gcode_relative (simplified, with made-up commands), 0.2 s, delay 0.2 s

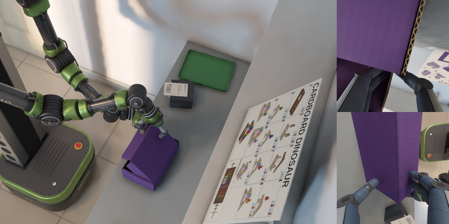R 675 63 953, -2 0 -100, -100 4 2, 65, tips 0 -40 145, 12 43 147, -12 42 147. L 693 111 882, 97 -22 -13, 21 97 -14, 0, tips 0 9 144, 12 -5 143, -12 -9 146. Base. Camera 1024 -696 2471, -18 49 -85, 92 40 4

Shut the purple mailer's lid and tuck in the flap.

T1 G91 G1 X0.4 Y0.0 Z-0.8 A-0.2 B-0.4 C0.1 S52.5
T1 M100 (thumb) 0.0 1.1 0.0
T2 G91 G1 X-27.2 Y1.8 Z-0.2 A0.0 B0.0 C0.0 S11.9
T2 M100 (thumb) 0.0 4.6 0.7
T2 M100 (index) 0.0 -5.7 1.2
T2 M100 (middle) 0.0 -5.5 0.1
